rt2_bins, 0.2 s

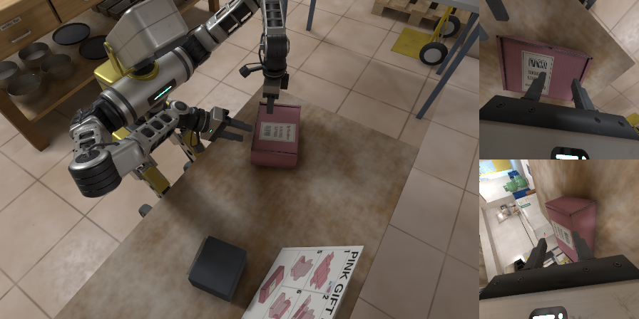R 388 57 126, 68 57 -46, -41 -22 -88, 50. L 394 195 144, 0 -1 -100, -47 89 -1, 50. Base. Camera 755 -408 846, -36 43 -82, 79 61 -2

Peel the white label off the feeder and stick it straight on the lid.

0 142 108 146 128 128 128 138 120 160 141 128 128 128 138 128 128 128
